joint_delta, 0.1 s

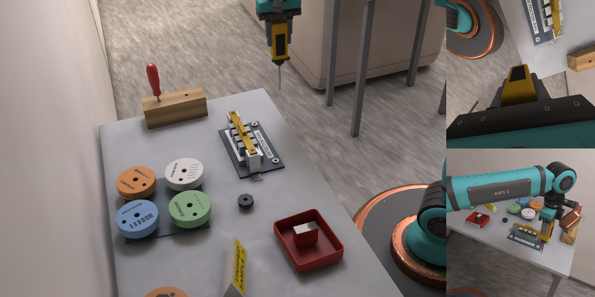R joints 65 -7 94 0 93 53, 282 -471 1085, 0 0 -100, 89 -46 0, 42. Camera 1033 424 1672, -40 -66 -63, -81 57 -9

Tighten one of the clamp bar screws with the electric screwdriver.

R429545430502521667490
